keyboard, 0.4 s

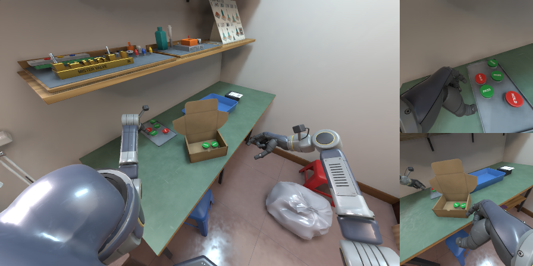R 232 437 397, -70 70 -9, -13 0 99, 41, tips 15 8 124, 15 85 126, 7 43 75, -10 40 66, -21 39 60. L -348 538 644, 24 90 35, 83 0 -56, 41, tips 15 -9 124, 15 -85 126, 7 -43 74, -10 -40 66, -21 -40 59. Base. Head 31 40. Camera 626, 0 65 76, 100 0 0

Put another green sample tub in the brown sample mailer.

L> a39 f4 w19 q1 x1
